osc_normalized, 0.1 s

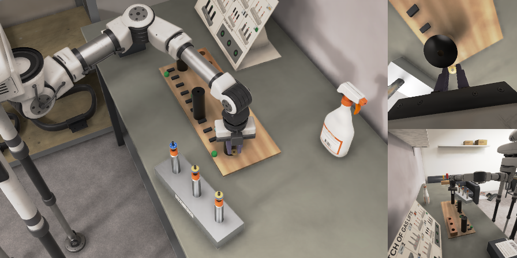R 727 -239 88, 0 0 -100, 94 -33 0, 19. Base. Camera 318 -953 1209, 23 58 -78, 91 -42 -4

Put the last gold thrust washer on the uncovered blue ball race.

[-0.090, 0.017, 0.114, 0.003, 0.003, -0.032, 0.73, 0.000, 0.000, 0.000]
